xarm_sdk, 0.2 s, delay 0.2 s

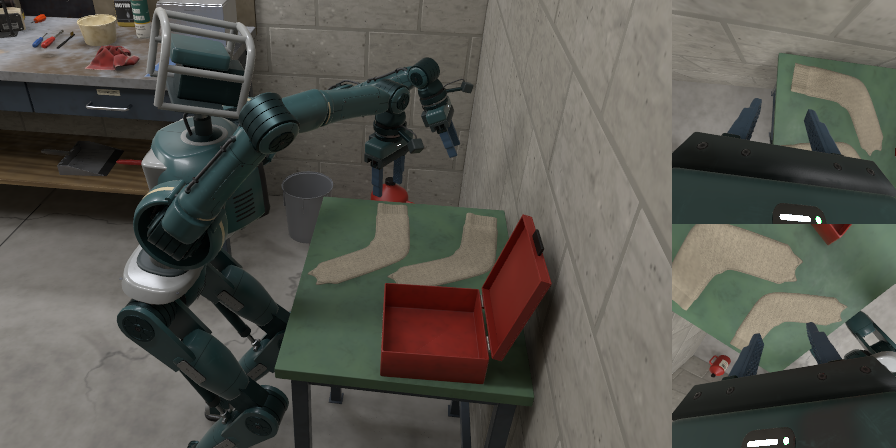R 434 36 1038, 2 2 -100, -51 -86 -2, 61. L 571 318 1001, 45 -8 -89, -8 -100 5, 61. Base. Camera 545 -1124 1743, -16 80 -57, 98 20 0
right.set_servo_cartesian([433.9, 35.7, 1038.3, -178.6, -0.6, -31.0])
right.set_gripper_position(471)
left.set_servo_cartesian([571.0, 317.5, 1001.4, 176.9, -27.1, -3.0])
left.set_gripper_position(471)
base.move(0.0, 0.0, 0.0)

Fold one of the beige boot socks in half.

right.set_servo_cartesian([448.2, 9.2, 989.7, -177.5, -0.8, -48.6])
right.set_gripper_position(319)
left.set_servo_cartesian([606.8, 300.5, 977.6, 176.3, -21.8, -2.3])
left.set_gripper_position(315)
base.move(0.1, 0.0, 0.0)
